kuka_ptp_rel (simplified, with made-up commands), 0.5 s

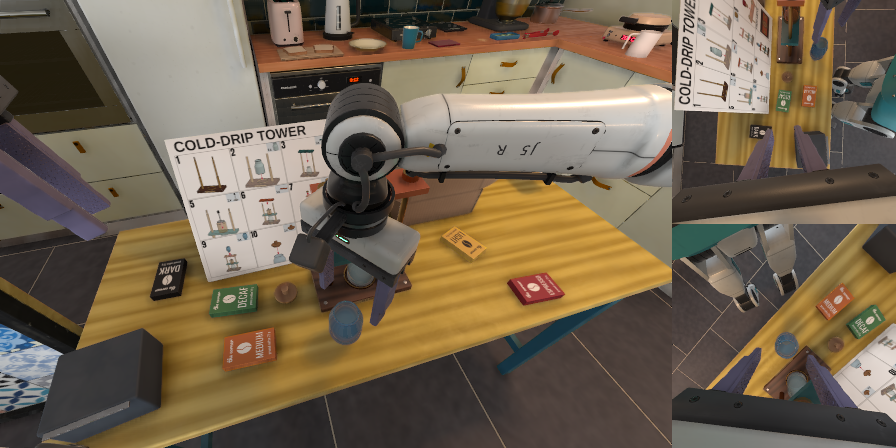R joints 99 11 -92 105 -81 88 -56, 355 17 156, 0 0 -100, 51 86 -1, 83. L joints 134 82 -102 120 -65 103 -13, 342 336 294, 12 -17 -98, -83 -56 -1, 38. Torso joints 331. Base. Head 8 46. Camera 150 11 521, 69 10 -72, 14 -99 0

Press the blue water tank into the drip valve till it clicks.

R: PTP_REL {A1 -2.28, A2 -1.32, A3 -1.16, A4 -1.31, A5 -2.39, A6 -0.83, A7 -13.00}
